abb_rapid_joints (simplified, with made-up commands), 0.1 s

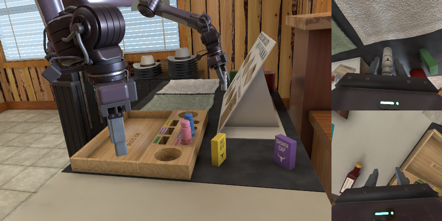R joints 3 -8 35 105 -32 -105 -54, 404 -362 133, 0 0 -100, -77 64 0, 49. L joints -41 48 21 97 -46 -23 53, 325 476 51, 34 -3 -94, 8 100 0, 42. Torso joints 836. Base. Camera 725 -691 341, -51 80 -33, 86 51 -9
T_ROB_R: MoveAbsJ [2.7,-8.0,34.5,105.2,-32.2,-105.3,-53.5], v10, fine, tool0;
T_ROB_R: g_MoveTo 49.3;
T_ROB_L: MoveAbsJ [-40.7,47.9,20.8,97.4,-46.4,-23.1,53.4], v10, fine, tool0;
T_ROB_L: g_MoveTo 42.3;
Set_torso [835.7];
Set_base [0.0,0.0,0.0];

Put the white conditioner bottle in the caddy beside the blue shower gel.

T_ROB_L: MoveAbsJ [-40.6,48.0,20.7,97.3,-46.5,-23.1,53.5], v10, fine, tool0;
T_ROB_L: g_MoveTo 39.3;
